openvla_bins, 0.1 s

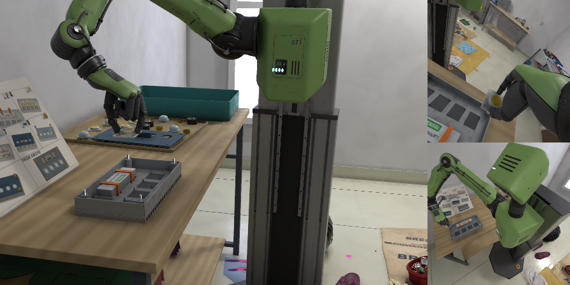R -195 -33 1005, 3 95 30, 98 3 -19, 20, tips 15 23 124, 16 71 125, 6 45 63, -10 42 56. Base. Camera 461, 2 -96 -28

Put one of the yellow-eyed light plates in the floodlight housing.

128 130 129 128 128 128 12 128 128 128 128 128 128 128 128 128 128 128 128 128 128 128
